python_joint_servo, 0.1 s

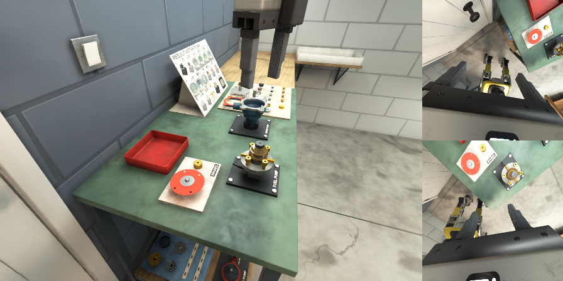R joints 149 48 -124 97 -52 100 24, 390 -259 352, -1 0 -100, 29 -96 0, 65. L joints 156 22 -124 77 -33 104 -136, 380 135 458, 0 0 -100, 0 -100 0, 110. Torso joints 431. Base. Head -25 36. Camera 119 -37 460, 73 -34 -59, -42 -91 0
right.servo_j([2.604, 0.837, -2.165, 1.701, -0.908, 1.740, 0.426])
right.gripper.move(0.065)
left.servo_j([2.731, 0.380, -2.167, 1.347, -0.568, 1.817, -2.382])
left.gripper.move(0.110)
torso.move(0.431)
base.move(0.000, 0.000, 0.000)
head.move(-0.437, 0.628)

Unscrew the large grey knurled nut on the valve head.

right.servo_j([2.567, 0.884, -2.198, 1.706, -0.977, 1.702, 0.873])
right.gripper.move(0.059)
